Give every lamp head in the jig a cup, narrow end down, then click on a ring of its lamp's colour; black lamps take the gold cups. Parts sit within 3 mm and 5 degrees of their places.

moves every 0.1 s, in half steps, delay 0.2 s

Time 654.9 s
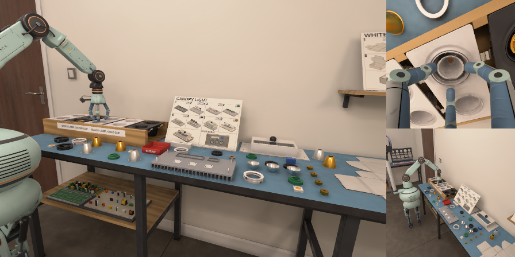C513 R360554558500600500470500595058t500464647i531518647m467519647e316440502

hold
R503498488500498500500t500497500i502501500m498501500
R505496473500494500500
R510494445501488498500
R516494421500484500500m499501500
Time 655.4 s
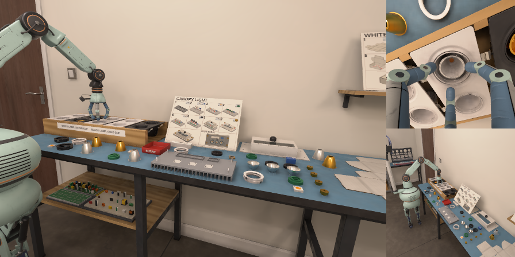C513 R361553556500600500468500595059t500462647i532519647m468518647e316440501

R519494404500480500500
R520496399500478500500
R520496395500478500500
R522494396498478499500
R522494396498478499500
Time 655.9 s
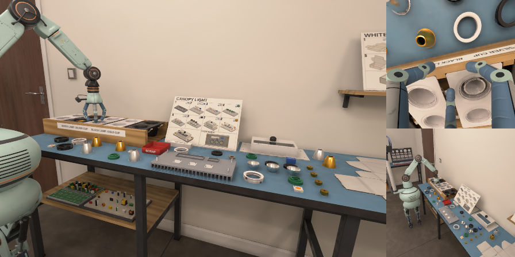C513 R365552532500600501452499588061t500461647i533519647m466519647e317431490

R520496395498478499500
R521494398497480501500
R520496399497480501500
R519508408498478499500
R516522421498478499500
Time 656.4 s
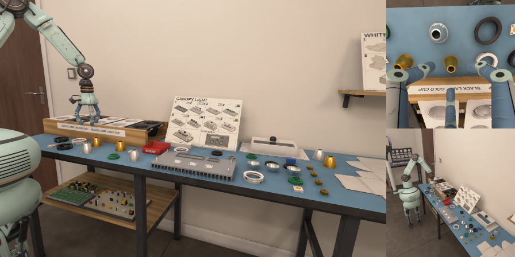C513 R371550504500600501436499577062t500461647i533519647m466519647e318424476

R511544448498480499500
R507564474500480500500
R503556492500486500500
R501538498498492499500
R500518500498496499500
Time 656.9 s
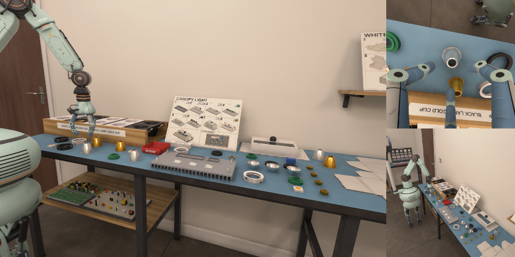C513 R374561488500600501422499562062t500461647i533519647m466519647e326425471

R500506500
hold
hold
R497508501
R496518500i499500500m501500500
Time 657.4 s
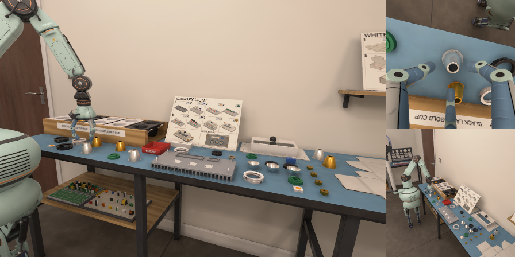C513 R374565488500600500420500560062t500461647i533519647m466519647e330428473

R496532500t500504499i495497499m505497499
R496544500t500503500i498499500m502498500
R496546500t500503500i496497499m504497499
R497542501t500503500i497498500m503498500
R498530499t500506500i496498500m504498500
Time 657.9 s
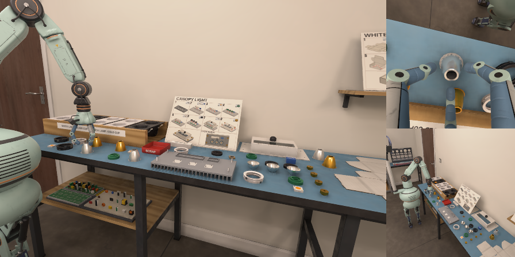C513 R373573488500600500420500561055t500464646i531518646m469518646e334431475

R500518500t500504499i496498499m504498499
R500508500t500503500i497498500m503499500
Rt500504501i497498501m503498501
Rt500503501m503498501
Rt500504500i496498500m504498500
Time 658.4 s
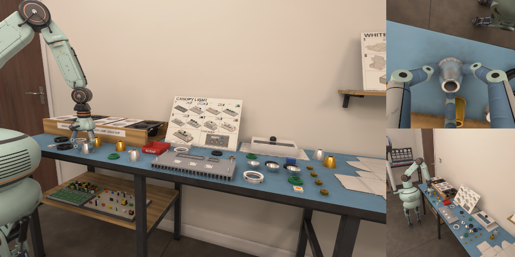C513 R373578488500600500420500560044t500470646i526515646m474515646e338436478

Rt500502499i497498499m503498499
Rt500505498i493496497m507496497
Rt500507497i491495496m508495496
hold
Rt500506498m507496497
Ri493496497
hold
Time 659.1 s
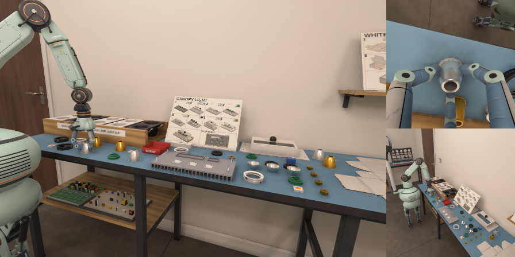C513 R373578488500600500420500560039t500473646i523514646m476514646e338436478

R500498500
R500490500
R500476500498500499500
R498450499495500492500
R497424501490500486500
R496410507482500480500
R495410516478500475500
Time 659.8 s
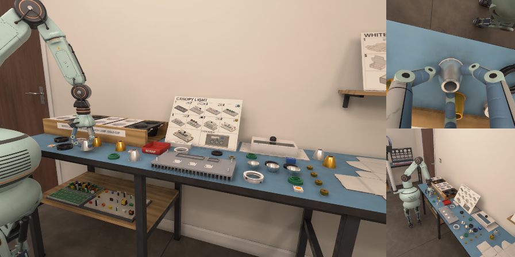C513 R373573488503600499420503560039t500473646i523514646m476513646e333432477

R493428542477500472500
R491454567477500472500
R488472591477500472500
R485486604480502471500
R484490610480502471500
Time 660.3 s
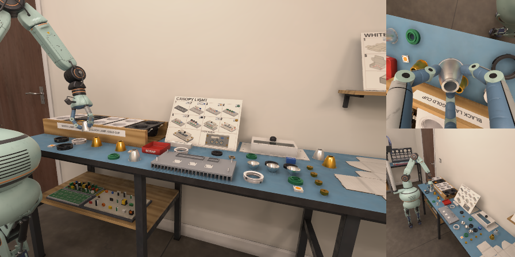C513 R372552497526595481424532557039t500473646i523514646m476513646e312423479

R484490610478500470500
R484490610477500472500
R484492610479500473500
R485492608480500471500
R485492611480498471500
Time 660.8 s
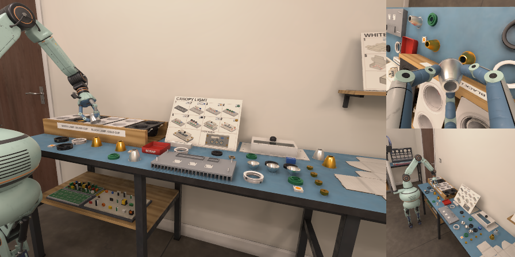C513 R368548526549578462437562547039t500473646i523514646m476513646e304434500

R486492609479498473500
R486492606479500473500
R486494606478500470500i494495498m508497498
R486500602479498473500
R490514581481498477500
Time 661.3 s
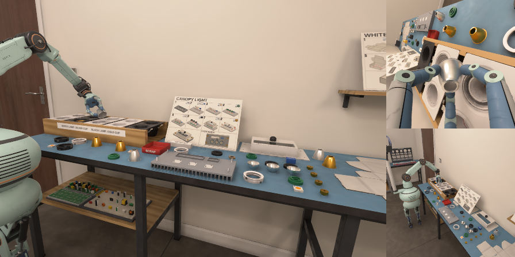C513 R364544555567554449457584533039t500473646i523514646m476513646e299458521

R496528556485500479500
R499534528490500486500
R502534508493498493500i492496497m506497498
R503524499498498496500
R503514499
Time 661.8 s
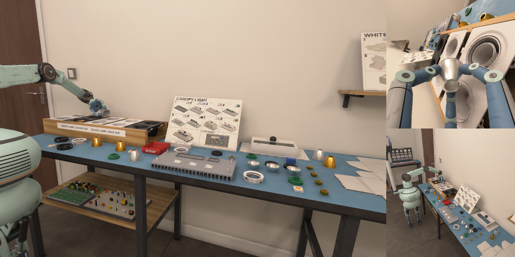C513 R361548574575531442475595519039t500473646i524513646m477514646e298492533

R503506499
hold
hold
R500500500
Rt500504499i494497498m505497498
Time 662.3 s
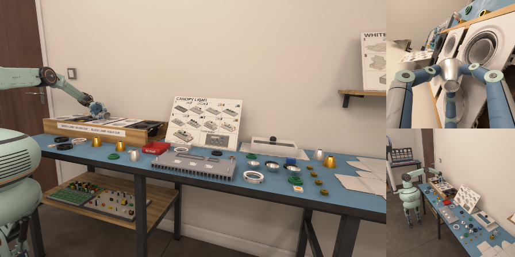C513 R362551574576529442477596518039t500473646i524513646m477514646e298496533

Rt500501499i498499499m502499499
Rt500499500i501501500m499501500
Rt500497500i503502500m497502500
Rt500495500i504502500m496503500
Rt500494500i505503500m494503500
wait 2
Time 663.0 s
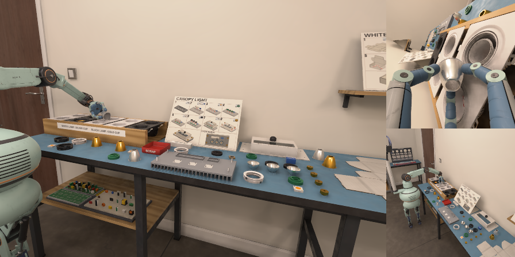C513 R362551574576530442477596518045t500469646i527515646m474516646e298495533

Rt500494500i505504500m495503500
R495494504t500491500i508505500m492504500
R490488508502502501500
R488484509507504507500
R491484506513506513500
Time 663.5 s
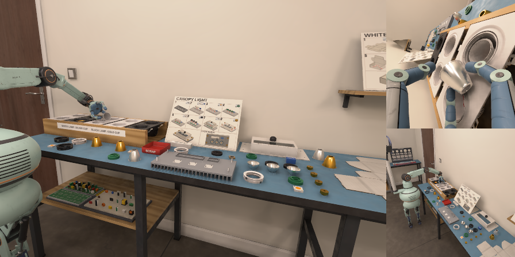C513 R361551574576530442477596518063t500460646i534520646m466520646e298496533

R499486502519510519500
R507492497524514522500
R508496495527514524500
R509498494529514525500
R509496494527514524500
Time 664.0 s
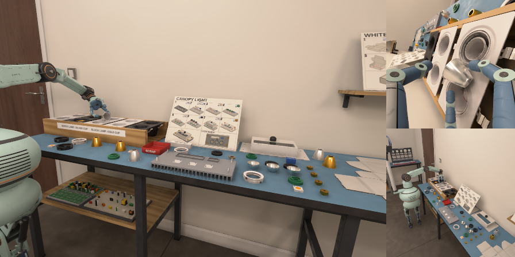C513 R360548576567547442467588533071t500456646i538522646m462522646e300489532

R509496494526514526500
R509498494526514526500
R510496492527514524500
R510496492527514524500
R510496495528514527500
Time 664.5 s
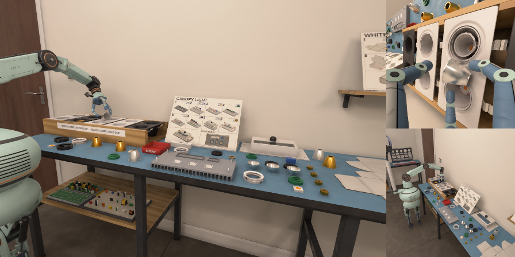C513 R362548574545574451454567559071t500456646i538522646m462522646e307474527

R510498495528514527500
R510498492527514524500
R510498492527514524500
R510498492526514526500
R510498492526514526500
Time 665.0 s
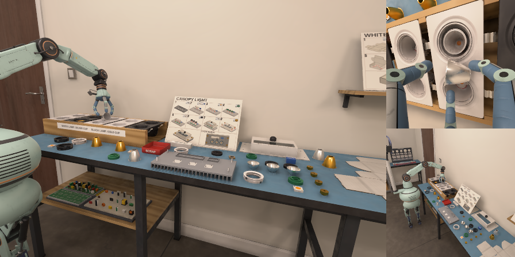C513 R364548573520593468452538579072t500456646i538522646m462522646e314461519

R509498494527514524500
R509498494525514525500
R510500492524514526500
R511500493520516529500
R511500493518516532500
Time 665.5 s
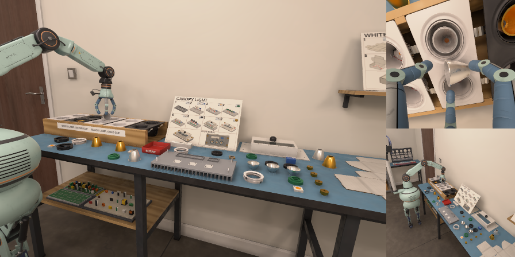C513 R365548571495600492458506591072t500456646i538522646m462522646e322453510

R511500493515514533500
R510500492515516533500
R510502492515516533500
R511502493515514533500
R511502493515514533500
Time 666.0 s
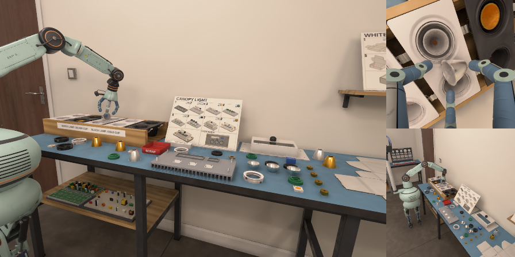C513 R367548570467594511474480595072t500456646i538522646m462522646e333455505

R510502492515516533500
R510502492514516534500
R511502493514516534500
R511502493515516533500
R510502492513514532500
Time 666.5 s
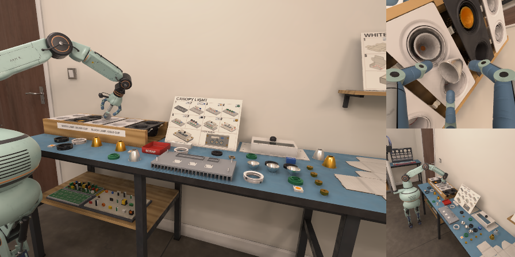C513 R369548568443577529497463593072t500456646i538522646m462522646e344461501

R508502491513514532500
R510504492515516533500
R510504492515516533500
R509502494513514529500
R506502494510510522500
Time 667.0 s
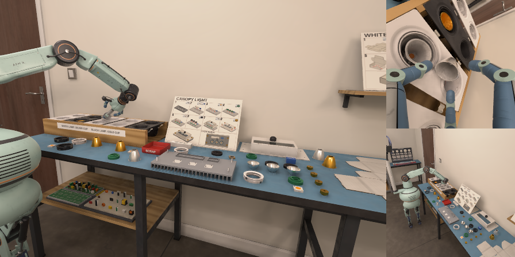C513 R372548567428551547523454586072t500456646i538522646m462522646e354470496

R502502497507506516500
hold
R500500500
hold
hold
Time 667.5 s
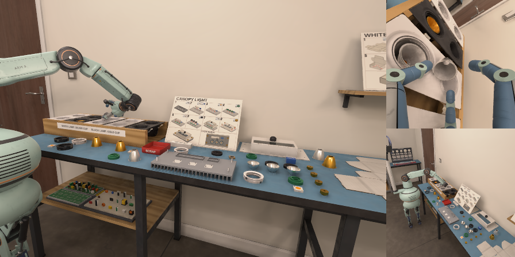C513 R373548566425534556538453580072t500456646i538522646m462522646e358476494

R498504503
R493510507500496500500
R485518512500494500500
R481524516500494500500
R479522515500494500500
R481516512t500506500i495497500m505497500
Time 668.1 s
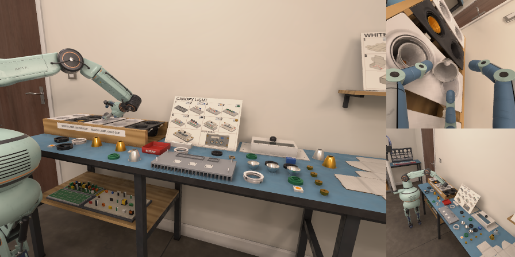C513 R371550567423534555536453580072t500456646i538522646m462522646e358478496

R488510509t500512500i490494500m510494500
R492506505t500511500i490494500m510494500
Rt500511500i490494500m510494500
R499500502t500500501i499499500m501500500
Rt500503499i497498499m505497498
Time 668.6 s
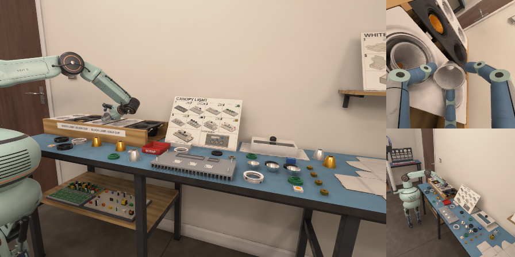C513 R367554570422534553534453581054t500466646i530517646m469518647e357481499

Rt500506497i494497497m508494496
Rm507494497
Rt500508498i492496498m508493498
hold
R498496499498498496500
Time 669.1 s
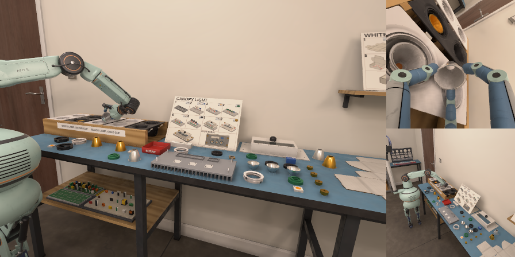C513 R367554570422534553534453581049t500467646i527516646m471517646e357481499

R498490499494500491500m509494497
R497482501488500481500
R494478501484500473500
R492478505480500471500
R491480504478500470500
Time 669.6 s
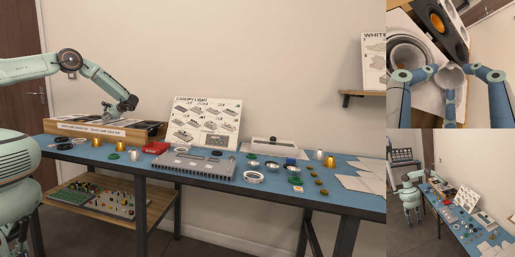C513 R367552570425542551531455584048t500468646i527516646m471516646e354475499

R491484504478500467500
R491484504478500467500
R491486504478500467500
R491488504478500467500
R490492505478500467500
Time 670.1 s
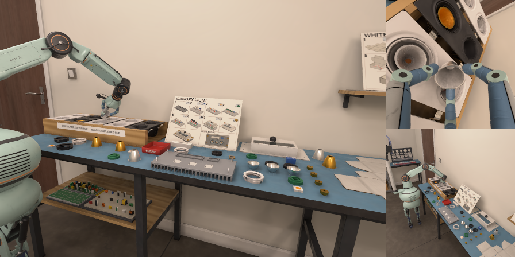C513 R365548571441571540519464592048t500468646i527516646m471516646e343458500

R489496507478498467500
R486500508480500469500
R486500508480500469500
R487500506478500467500
R487502506477500469500
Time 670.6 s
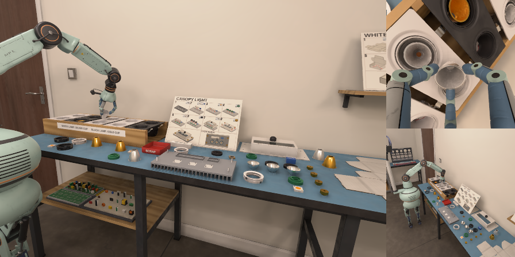C513 R363546572466591523510479597048t500468646i527516646m471516646e330449502

R487504506478500470500
R487502506482500472500
R490500505485500479500
R495500504491500485500
hold
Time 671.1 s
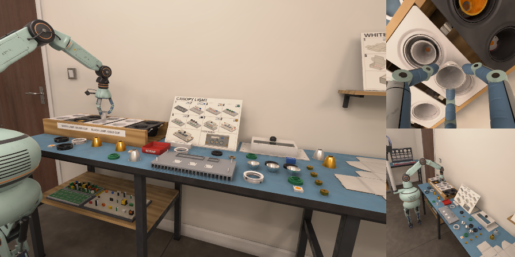C513 R360547573494600504507496600048t500468646i527516646m471516646e318446506

Ri494495498
hold
hold
R500502500
R500506500
